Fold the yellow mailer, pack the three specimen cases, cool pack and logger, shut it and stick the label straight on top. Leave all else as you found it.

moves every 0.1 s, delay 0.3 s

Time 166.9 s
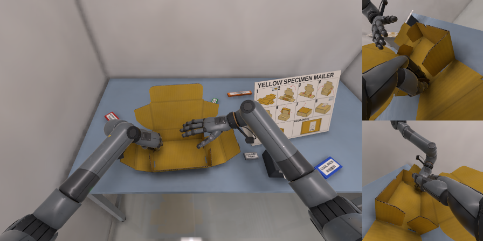C550 R522650349466594501406466503029t564600576i533642598m506648607r479638603e588610267 L469671349499597525400500496000t517462622i524448624m506448623r487449621e416616257 E500550

R515521486500496502500i500501499 L499507499500499500500
R518533483500495503500r500501499 L499508498501499500500
R513540487t499501500 L499509498501500501500
R506536494 L499510499501500501500
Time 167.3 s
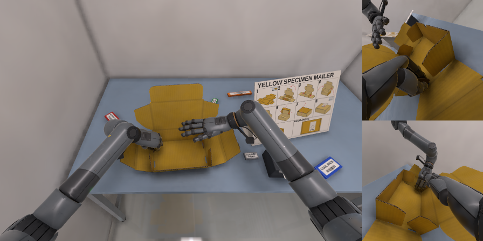C550 R524653347465594501406465501028t559603574i533642597m506653602r478643598e589611265 L469672349499597526400500496000t517462622i524448624m506448623r487449621e417616257 E500550

R502523498 L499510499501499500500i499514493m500505498
R500514500t497501500 L499508499501499500500
R499512500t496501500
R499510503500499500500 L499506500499500500500
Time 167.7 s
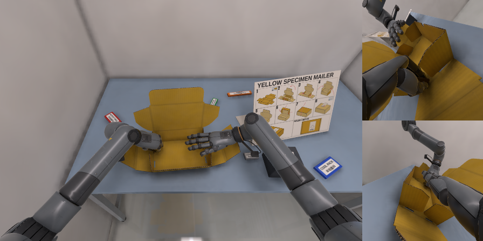C550 R529668343462593499407462498029t560603574i533643596m506653602r478644597e587613263 L469673349498596529400500496000t517462622i524448624m506448623r487450620e417617255 E500550

R498506507t501500500
R497505510
R496506510
R496505510
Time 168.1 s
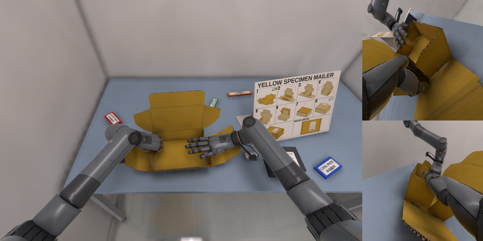C550 R528672343462593499407462497027t555604574i533643596m506653602r478644597e585613266 L470674349498595531400500495000t517461622i524447624m506448624r487450620e417617255 E500550

R497506509
R497506509t501499500
R497506507
R499505505t501499500
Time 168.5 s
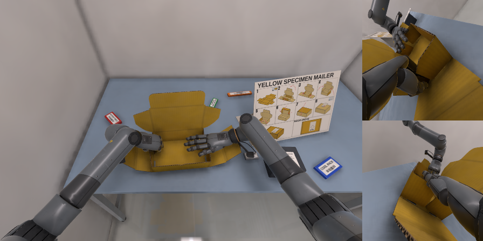C550 R527673347462593499407462497028t558603574i533643596m506653602r478644597e582612270 L470674349498595531400500495000t517461622i524447624m506448624r487450620e417617254 E500550

Rt500500501
R500504501t502499501
Rt500500501
hold
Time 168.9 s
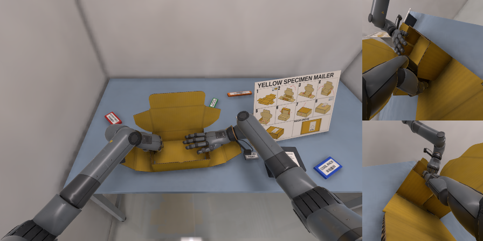C550 R526674350462593499407462497028t558603574i533643596m506653602r478644597e580611273 L470674349498595531400500495000t517461622i524447624m506448624r487450620e417617255 E500550

hold
Rt499500500
Rt500500499 Lt504477490i499516493
R500504500497501500500t499501500
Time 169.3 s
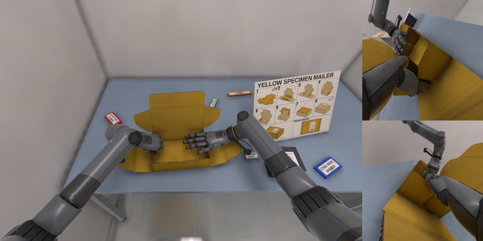C550 R526675350462593499407462497029t559603574i533643596m506653602r478644597e580611273 L470674349498595531400500495000t517461622i524447624m506448624r487450620e417617255 E500550

R500506498491501500500
R499507497488501499500t499500500
R499506499492501499500t499500500
hold
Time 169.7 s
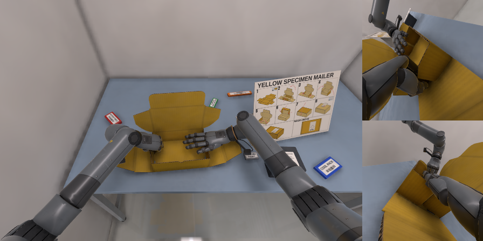C550 R526675350462592496407462499028t558603574i533643596m506653602r478644597e579610275 L470674349498595531400500495000t517462622i524448624m506448624r487450620e417617255 E500550

R500504500500500500500t500500501
Rt501500501
Rt499500501
Rt497501500
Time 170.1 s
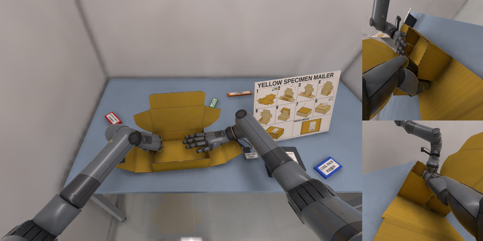C550 R526676349463592487407463503028t558603574i533643596m506653602r478644597e578609277 L470674349499595531400500495000t517462622i524448624m506448624r487450620e417617255 E500550

R501505500499500500500
R501509499496500500500
R501511498495501500500
R501510498
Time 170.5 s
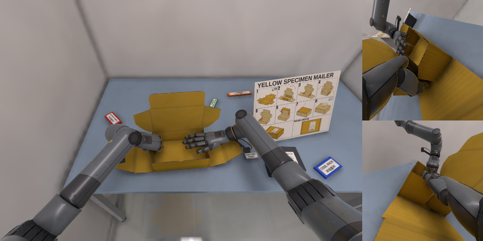C550 R526676349463592487407463503028t558603574i533643596m506653602r478644597e578609277 L470674349498595531400500495000t517462622i524448624m506448624r487450620e417617255 E500550

R501510498498500499500 Lt503477490i499516492m500504499
R501510499t499500501 L499505500
hold
Rr500499501
